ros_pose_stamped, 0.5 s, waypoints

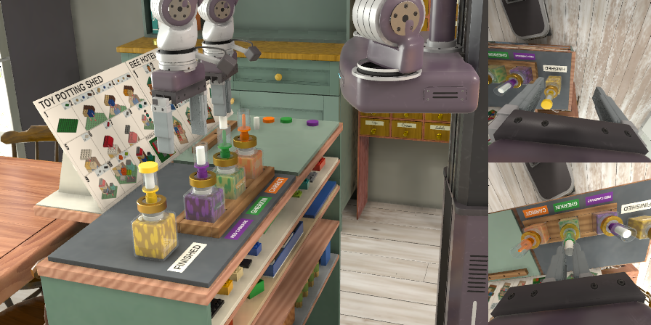R 412 45 1100, 0 -1 -100, 21 98 -1, 17. L 414 394 1154, 1 0 -100, 34 94 0, 94. Base. Camera 120 1490 1534, 16 -92 -36, -99 -15 -4
right_pose: {position: {x: 0.4120, y: 0.0454, z: 1.0999}, orientation: {x: -0.106, y: -0.994, z: 0.005, w: 0.002}}
right_gripper: {position: 0.0168}
left_pose: {position: {x: 0.4136, y: 0.3937, z: 1.1544}, orientation: {x: 0.172, y: 0.985, z: 0.000, w: 0.004}}
left_gripper: {position: 0.0940}
base: {forward: 0.0000, left: 0.0000, turn_left: 0.000}

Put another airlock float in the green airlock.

right_pose: {position: {x: 0.4122, y: 0.0453, z: 1.0746}, orientation: {x: -0.106, y: -0.994, z: 0.004, w: 0.001}}
right_gripper: {position: 0.0109}
left_pose: {position: {x: 0.4137, y: 0.3938, z: 1.1543}, orientation: {x: 0.172, y: 0.985, z: 0.000, w: 0.004}}
base: {forward: -0.0001, left: -0.0002, turn_left: 0.000}
